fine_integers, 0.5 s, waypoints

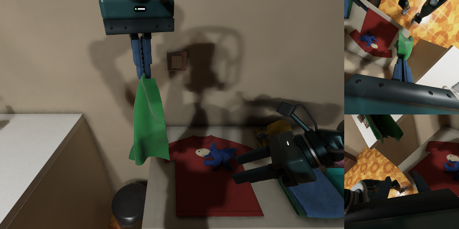R 354 -127 1110, 12 74 -66, 91 -35 -23, 58. L 423 90 1301, 0 1 -100, -41 91 1, 2. Base. Head 5 36. Camera 116 7 1423, 81 7 -59, 9 -100 0
35433,-12664,111031,-20449,-12579,-7096,5757,42285,9045,130130,-6653,30702,116,250,0,0,0,855,6293

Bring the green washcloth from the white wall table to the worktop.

35294,-5843,113055,-17603,-12405,-10704,5457,42305,9052,130115,-6661,30714,113,324,-50,64,5,834,6319
